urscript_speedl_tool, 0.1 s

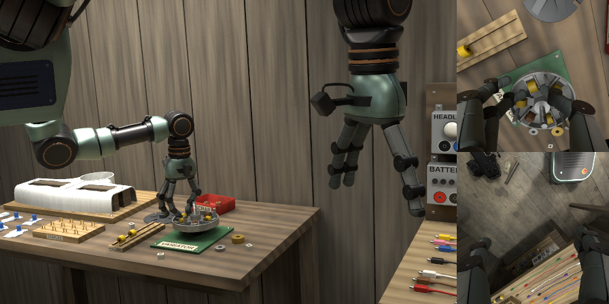R 172 202 670, 0 100 0, -39 0 92, 126, tips 0 -75 146, 12 74 147, -12 74 147. L -157 450 1429, -4 100 2, 83 3 56, 31, tips 0 19 145, 12 -41 146, -12 -17 147. Base. Camera 1323, -1 21 98, 100 7 0

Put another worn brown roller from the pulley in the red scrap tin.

speedl(in_tool([0.000, 0.000, 0.000, 0.00, 0.00, 0.00]), a=5) # right
rq_move(0) # right
set_thumb([0.000, 0.000, 0.000]) # right
set_index([0.000, 0.000, 0.000]) # right
set_middle([0.000, 0.000, 0.000]) # right
speedl(in_tool([-0.010, -0.006, -0.071, 0.02, 0.01, -0.27]), a=5) # left
rq_move(191) # left
set_thumb([0.000, 0.000, 0.000]) # left
set_index([0.000, 0.000, 0.000]) # left
set_middle([0.000, 0.000, 0.000]) # left
set_base([0.000, 0.000, 0.00])
